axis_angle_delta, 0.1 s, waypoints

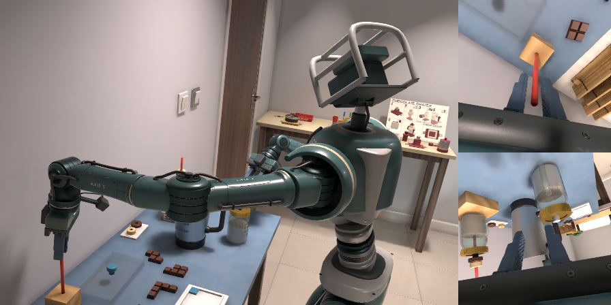R 389 -109 172, 13 76 -63, -98 19 2, 32. L 527 564 171, 9 6 -99, -60 80 -1, 21. Base. Camera -213 1077 745, 48 -82 -33, -84 -53 10

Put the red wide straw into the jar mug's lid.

right position: 0.0 0.1 -0.1
left position: 0.0 0.0 -0.3; rotation: 0.42 -0.04 -0.91 0.4
base: 0.0 0.0 0.0
